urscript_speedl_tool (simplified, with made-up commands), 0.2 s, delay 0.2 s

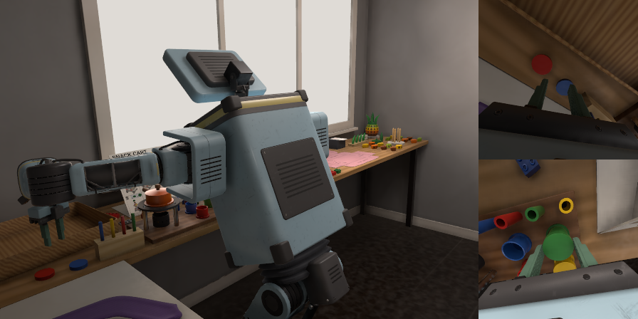R -158 499 1548, 0 100 -1, 73 1 68, 56. L -611 478 1059, 1 100 0, 38 -1 92, 40. Base. Camera 584, -1 22 97, 100 4 0

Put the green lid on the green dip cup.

right: speedl(in_tool([-0.004, 0.001, 0.035, 0.00, 0.00, 0.00]), a=5)
right: rq_move(133)
left: speedl(in_tool([0.000, 0.000, 0.000, 0.00, 0.00, 0.00]), a=5)
left: rq_move(163)
set_base([0.000, 0.000, 0.00])
